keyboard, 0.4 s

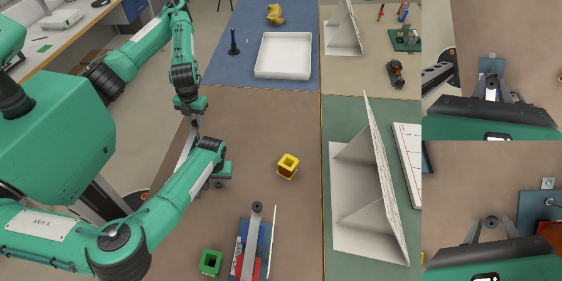R -73 773 446, -1 100 0, -99 -1 13, 50. L -139 626 627, 0 100 0, 92 0 -38, 28. Base. Camera 1590, -10 76 64, 99 13 0

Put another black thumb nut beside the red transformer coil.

R> a1 f1 x32 L> x10
